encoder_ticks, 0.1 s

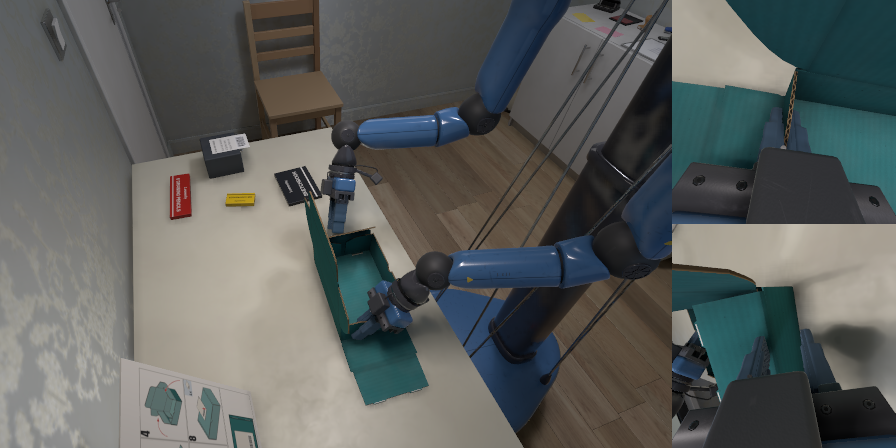R joints 10 4 84 38 -79 -12, 507 -154 83, 26 57 -78, 4 -82 -58, 36. L joints -21 -3 80 -23 -40 36, 522 108 26, 66 2 -75, 3 -100 0, 6. Torso joints 801. Base. Camera 686 506 825, -18 -66 -73, -97 25 1
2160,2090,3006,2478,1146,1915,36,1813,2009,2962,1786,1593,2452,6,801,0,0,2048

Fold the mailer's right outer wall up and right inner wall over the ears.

2124,2067,3038,2470,1199,1950,36,1811,2006,2943,1754,1621,2484,0,801,0,0,2048
